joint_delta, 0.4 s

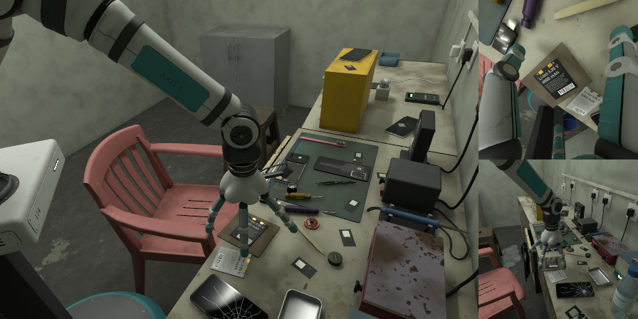R joints 14 35 100 1 45 133, 593 -131 53, 0 1 -100, -84 -54 0, 158, tips 0 -89 147, 107 -34 135, 53 73 147, -52 72 147, -108 -35 134. Torso joints 669. Camera 467 -590 560, 21 79 -57, 95 -30 -6

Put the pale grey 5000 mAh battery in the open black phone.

R501491510498490478491t500511500i506498495m496494500r504495500l495499496
